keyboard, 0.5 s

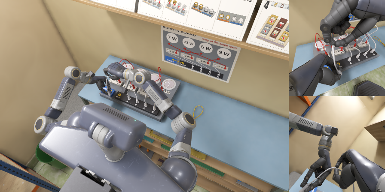R -293 957 774, -58 76 31, -66 -65 36, 0, tips 17 37 108, 19 53 110, 7 44 64, -10 42 57, -22 41 52. L -315 1057 733, 35 83 -44, -50 -24 -84, 1, tips 13 -38 124, 25 -55 127, 5 -51 124, -10 -41 57, -21 -40 52. Base. Camera 1202, -8 83 55, 100 9 0

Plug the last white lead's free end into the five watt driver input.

R> d17 r27 s9 k12 l22 z40 thumb -2 -19 4 index -2 20 4 middle -1 0 8 ring 0 -2 6 little 0 -1 3 L> x1 middle 1 -1 0 ring 0 -1 -1 little 0 -1 0
